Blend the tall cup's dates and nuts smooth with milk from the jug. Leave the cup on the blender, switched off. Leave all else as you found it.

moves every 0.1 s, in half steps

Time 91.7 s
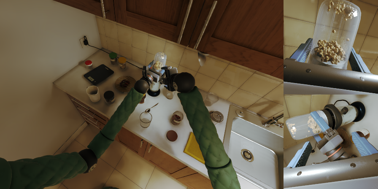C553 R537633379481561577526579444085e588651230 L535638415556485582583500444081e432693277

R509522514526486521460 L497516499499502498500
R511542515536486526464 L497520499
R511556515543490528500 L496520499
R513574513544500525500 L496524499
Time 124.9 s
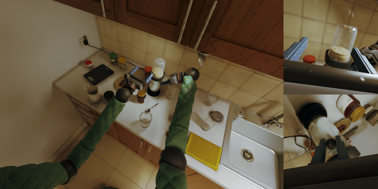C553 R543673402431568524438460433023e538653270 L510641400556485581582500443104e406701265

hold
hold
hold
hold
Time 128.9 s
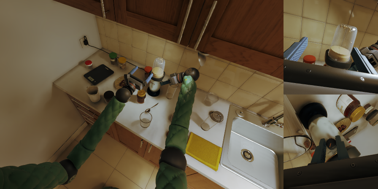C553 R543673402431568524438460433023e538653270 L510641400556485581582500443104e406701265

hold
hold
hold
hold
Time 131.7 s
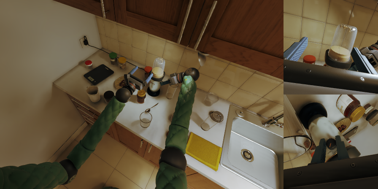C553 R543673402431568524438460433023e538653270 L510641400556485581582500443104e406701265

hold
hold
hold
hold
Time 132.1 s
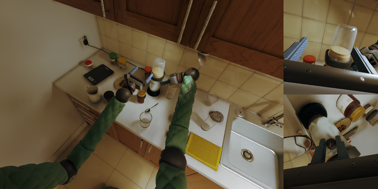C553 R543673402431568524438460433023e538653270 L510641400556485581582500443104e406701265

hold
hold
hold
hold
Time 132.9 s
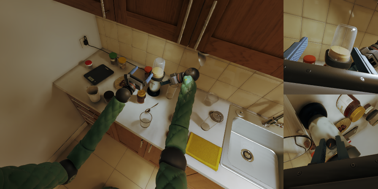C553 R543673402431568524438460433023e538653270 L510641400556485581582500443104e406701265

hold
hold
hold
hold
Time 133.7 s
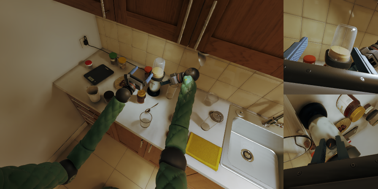C553 R543673402431568524438460433023e538653270 L510641400556485581582500443104e406701265

hold
hold
hold
hold
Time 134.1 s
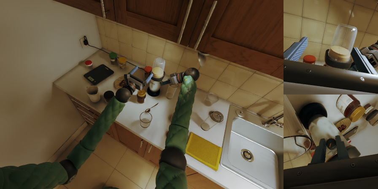C553 R543673402431568524438460433023e538653270 L510641400556485581582500443104e406701265

hold
hold
hold
hold
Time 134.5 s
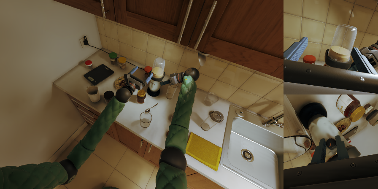C553 R543673402431568524438460433023e538653270 L510641400556485581582500443104e406701265

hold
hold
hold
hold
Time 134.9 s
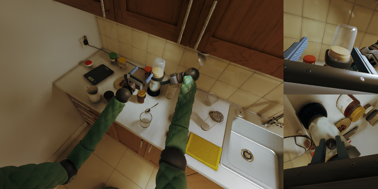C553 R543673402431568524438460433023e538653270 L510641400556485581582500443104e406701265

hold
hold
hold
hold
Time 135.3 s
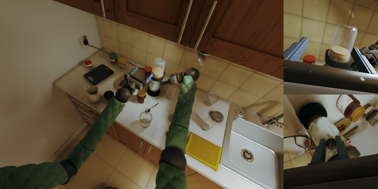C553 R543673402431568524438460433023e538653270 L510641400556485581582500443104e406701265

hold
hold
hold
hold
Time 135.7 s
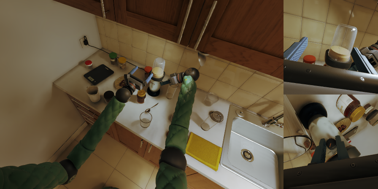C553 R543673402431568524438460433023e538653270 L510641400556485581582500443104e406701265

hold
hold
hold
hold
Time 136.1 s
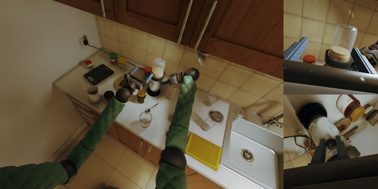C553 R543673402431568524438460433023e538653270 L510641400556485581582500443104e406701265

hold
hold
hold
hold
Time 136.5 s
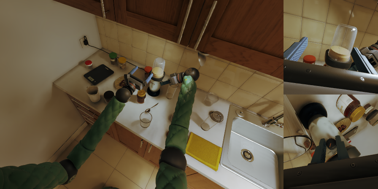C553 R543673402431568524438460433023e538653270 L510641400556485581582500443104e406701265

hold
hold
hold
hold
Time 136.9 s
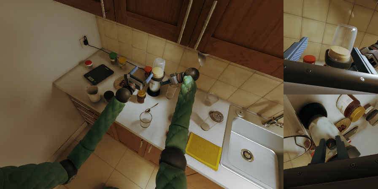C553 R543673402431568524438460433023e538653270 L510641400556485581582500443104e406701265

hold
hold
hold
hold
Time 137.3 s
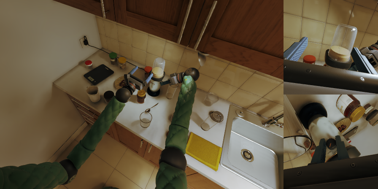C553 R543673402431568524438460433023e538653270 L510641400556485581582500443104e406701265

hold
hold
hold
hold
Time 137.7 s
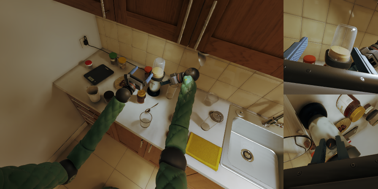C553 R543673402431568524438460433023e538653270 L510641400556485581582500443104e406701265

hold
hold
hold
hold
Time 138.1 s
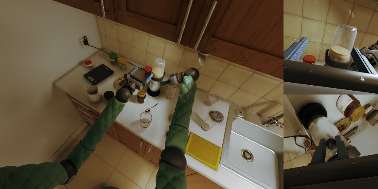C553 R543673402431568524438460433023e538653270 L510641400556485581582500443104e406701265

hold
hold
hold
hold
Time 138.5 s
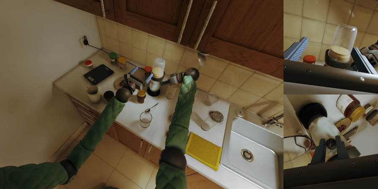C553 R543673402431568524438460433023e538653270 L510641400556485581582500443104e406701265

hold
hold
hold
hold
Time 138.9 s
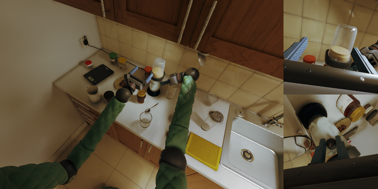C553 R543673402431568524438460433023e538653270 L510641400556485581582500443104e406701265

hold
hold
hold
hold
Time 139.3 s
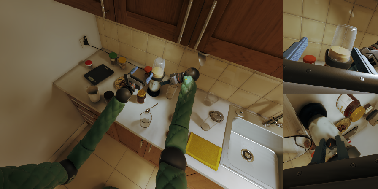C553 R543673402431568524438460433023e538653270 L510641400556485581582500443104e406701265

hold
hold
hold
hold
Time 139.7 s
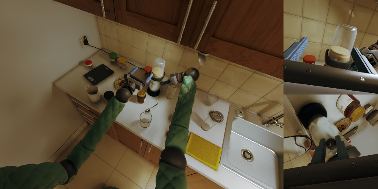C553 R543673402431568524438460433023e538653270 L510641400556485581582500443104e406701265

hold
hold
hold
hold
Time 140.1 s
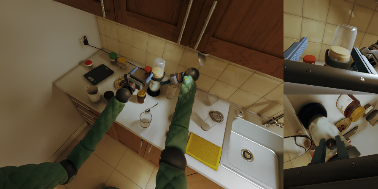C553 R543673402431568524438460433023e538653270 L510641400556485581582500443104e406701265

hold
hold
hold
R499500496509498490500
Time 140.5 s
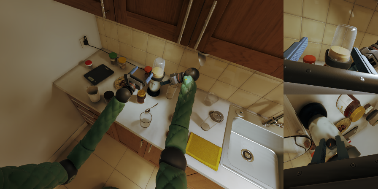C553 R543673402431568525437461432023e538653270 L510641400556485581582500443104e406701265

R499500498518498483500e496510493
R499500498525498479500
R499500498528498476500
R499500498529498473500
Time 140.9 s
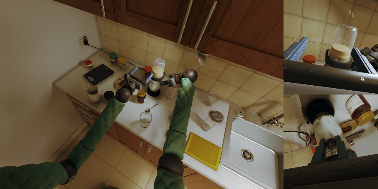C553 R543673402442573537433484427023e536659265 L509641400556485581582500443104e406701265

R499500498529498473500
R499498498530498475500
R499498498529498473500
R499498496529500473500e491526473
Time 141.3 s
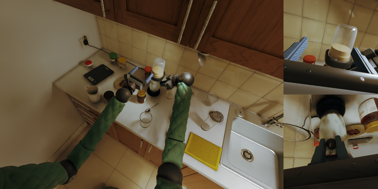C553 R543673402456573552433512427023e536667257 L510641400556485581582500443104e406701265

R499498496529498473500
R499498498530498475500
R499498498530498475500
R499498498529500473500
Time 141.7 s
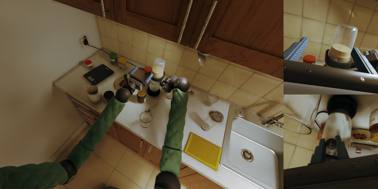C553 R544672402469567567438539432023e534674249 L509641400556485581582500443104e406701265

R499498498529500473500
R499498498527498474500
R497498497527498474500
R497498497529498473500
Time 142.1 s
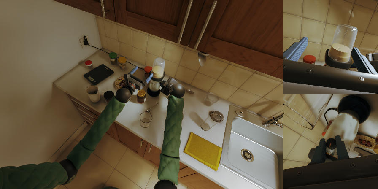C553 R544672403482557580447563443023e533680241 L510641400556485581582500443104e406701265

R497498497529498473500
R497498499529498473500
R497498497529498473500
R497498497528498476500
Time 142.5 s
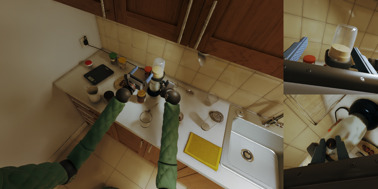C553 R544672403491541591462583459023e531684234 L510641400556485581582500443104e407701265

R497498497528498476500
R497498497527500474500
R496498495527500474500
R497498497527498474500
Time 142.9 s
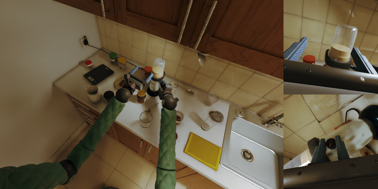C553 R544671403497523597478595477023e531688228 L510641400556485581582500443104e407701265

R497500497527498474500
R496500495524498477500
R496500495519500481500e513500496
R496500495511500490500e504500501
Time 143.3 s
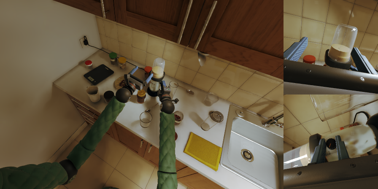C553 R544671403499507600492599493024e534688224 L510641400556485581582500443104e407701266

hold
R497502497
hold
R499496498500500500500
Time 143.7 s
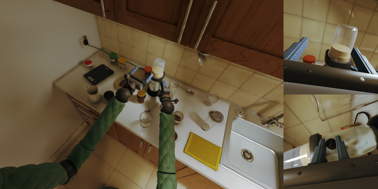C553 R544671403499506600492600494023e533689224 L510641400556485581582500443104e407701266

hold
hold
R498496494
hold
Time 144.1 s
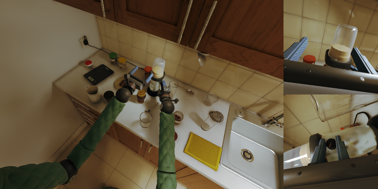C553 R544671403499507600492599493023e533689224 L510641400556485581582500443104e407701266

R501496496500500500500
hold
hold
hold
